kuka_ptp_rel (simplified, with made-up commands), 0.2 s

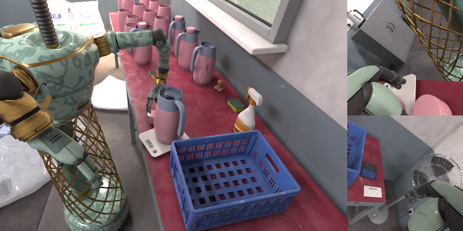R joints 143 65 64 100 95 78 -147, 424 -276 1161, 0 0 -100, 100 0 0, 81, tips 13 -10 103, 18 89 104, 3 90 105. L joints 105 37 -32 95 -121 61 -9, 227 328 833, 0 -1 -100, -9 100 -1, 81, tips 13 8 104, 18 -86 105, 4 -87 105. Torso joints 737. Camera 686 -421 1545, -31 69 -66, 89 46 6

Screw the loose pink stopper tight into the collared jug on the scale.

L: PTP_REL {A1 -1.54, A2 0.06, A3 1.08, A4 -1.02, A5 0.41, A6 -0.51, A7 0.12}
